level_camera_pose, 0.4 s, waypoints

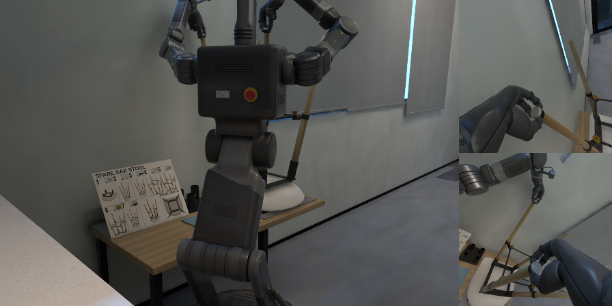R 163 -169 1791, 1 97 22, -47 -19 86, 14, tips 11 35 123, 23 64 124, 1 65 125, -10 43 56, -22 42 51. L -144 -170 2116, 20 97 16, -4 17 -98, 11, tips 16 -38 122, 28 -66 126, 1 -61 124, -10 -43 56, -22 -41 51. Base. Camera 1266, 0 21 98, 100 0 0
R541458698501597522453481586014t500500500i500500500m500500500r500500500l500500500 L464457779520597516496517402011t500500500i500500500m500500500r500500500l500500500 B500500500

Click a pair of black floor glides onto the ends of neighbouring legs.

R541459699502598520453483587000t510538479i497481492m503478490r499500500 L464459780519597514496515401000t505467482i492525490m504519490l501500500
